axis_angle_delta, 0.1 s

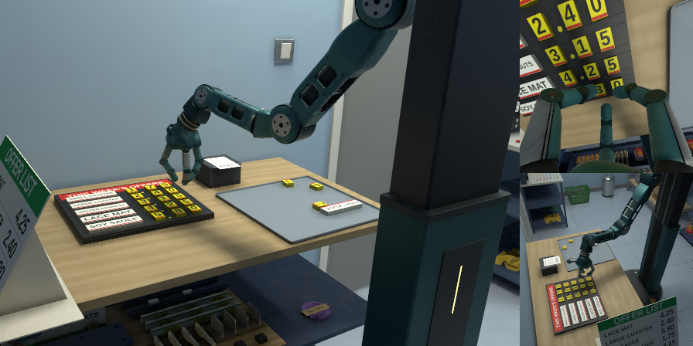R 571 206 891, -1 0 -100, -72 -69 0, 27, tips 0 -24 149, 18 10 148, -18 10 148. Base. Camera -674 781 1377, 79 -52 -32, -54 -84 5

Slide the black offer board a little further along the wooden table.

position: 4.1 -4.0 2.6; rotation: -0.09 0.02 -1.00 5.5; gripper: 5.2; thumb: 0.0 -1.0 0.3; index: 1.1 0.7 0.4; middle: -1.2 0.7 0.4
base: 0.0 0.0 0.0
